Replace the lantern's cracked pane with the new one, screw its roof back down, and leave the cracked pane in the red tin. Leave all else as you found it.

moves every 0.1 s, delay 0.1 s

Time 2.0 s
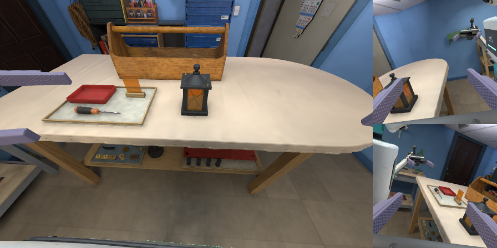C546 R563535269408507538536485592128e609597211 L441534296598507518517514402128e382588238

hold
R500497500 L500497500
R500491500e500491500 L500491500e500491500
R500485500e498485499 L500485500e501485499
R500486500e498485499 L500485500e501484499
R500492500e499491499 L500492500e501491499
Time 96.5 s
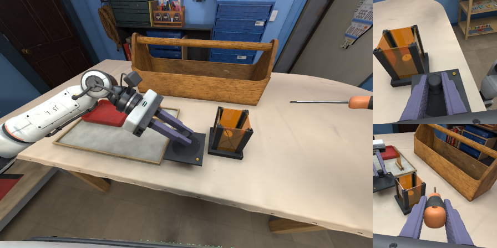C546 R592536299446550568578500562032e632557201 L503580308580557483479500402026e388562282

L499531500
L500520500
L500512500
L500504500
hold
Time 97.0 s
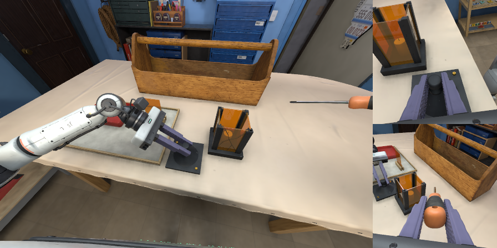C546 R591536299446550568578500562032e632557201 L503593308580557483480500402026e388568278

hold
L500500500500500500530
hold
hold
hold
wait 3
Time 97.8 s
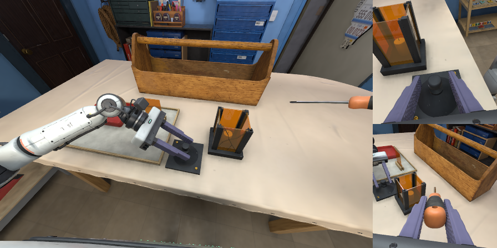C546 R591537299446550568578500562032e632557201 L503593308580557483480500402056e388568278

hold
L497497501
L493491502
L489479503
L487466503e493482503
L495456504e498478510
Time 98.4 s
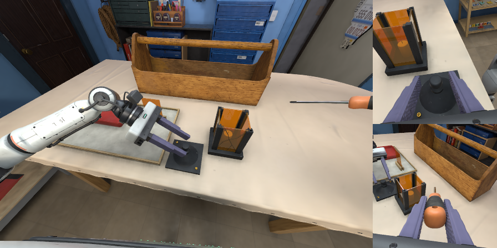C546 R592536299446550568578500562032e632557201 L500586309580557483480500402056e387566278

L509452503e510482519
L527458503e522487527
L541471504
L549484505
L550493506
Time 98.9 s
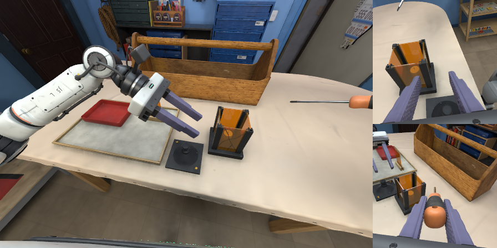C546 R591536299446550568578500562032e632557201 L512566311580558483479500402056e394557289

L543499505
L530501503
L516501502
L506501501
hold
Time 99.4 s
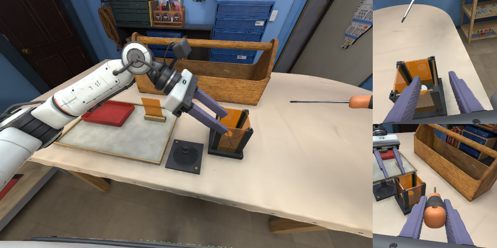C546 R591536299446550568578500562032e632557201 L529565313580558483479500402056e410555299

hold
L504503499500500500472
L510507498
L519514496
L524517495
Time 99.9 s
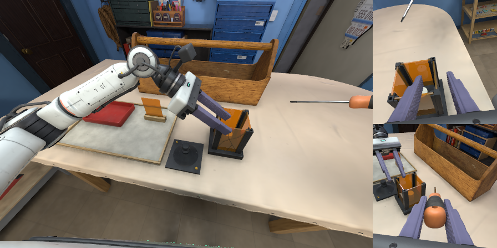C546 R592536299446550568578500562032e632557201 L532567312580558483479500402037e412556299

L521515496
L513509497
L506504498500499499500
hold
hold
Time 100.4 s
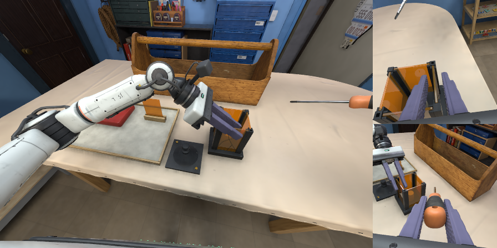C546 R591536299446550568578500562032e632557201 L540573311580557483480500402028e418559301

hold
L500500500500500500472
hold
hold
hold
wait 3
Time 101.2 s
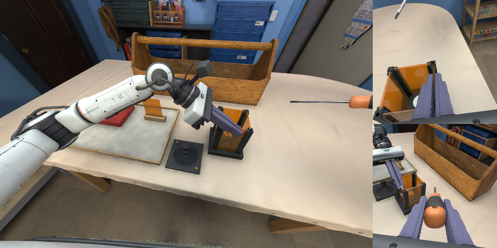C546 R592536299446550568578500562032e632557201 L540573311581557484480500402003e418559300

hold
L500494500
L500486500
L500474500
L500463500
L500455500
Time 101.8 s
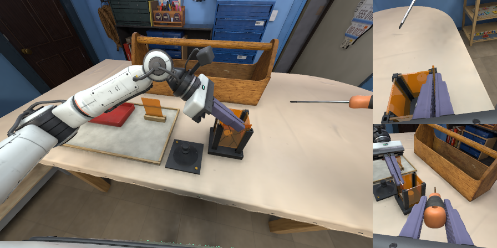C546 R592536299446550568578500562032e632557201 L540562311580557484480500402003e419553302

L500452500
L500451500
L497453502
L483462507498497498500
L467472514496493497500
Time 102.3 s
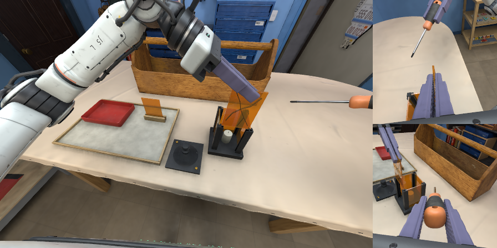C546 R591536299446550568578500562032e632557201 L539539311581557484480500402003e423541305

L457482519495491496500
L453490521494490496500
L452495522494489496500
L452497522493488496500
L452500522492486495500
